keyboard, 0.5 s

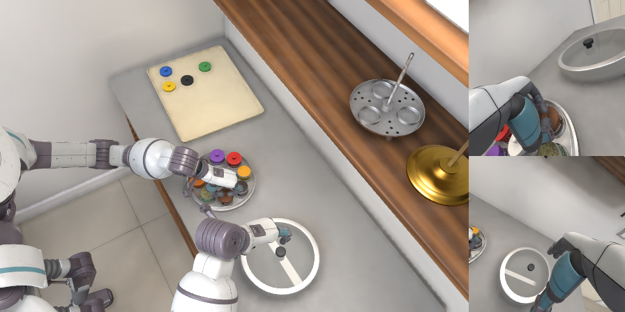R 61 1081 402, 0 100 0, 92 0 40, 119, tips 21 -14 152, 30 130 154, 6 130 155. L -32 1303 677, 8 100 1, -99 8 -11, 2, tips 24 -40 133, 27 -70 135, 9 -56 78. Base. Camera 1353, 0 84 54, 100 0 0

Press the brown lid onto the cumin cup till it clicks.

L> f11 x2
